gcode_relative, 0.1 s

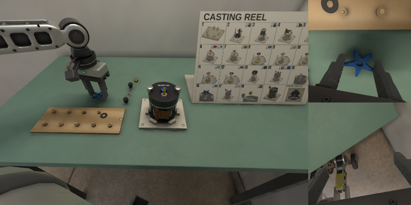R 400 -357 1075, 0 0 -100, 0 -100 0, 110. L 380 361 881, 0 0 -100, -12 99 0, 47. Base. Head 22 45. Camera 115 30 1204, 65 26 -71, 37 -93 0

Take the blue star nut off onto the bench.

T2 G91 G1 X-0.3 Y0.2 Z-4.3 A0.0 B0.2 C-0.4 S37.7
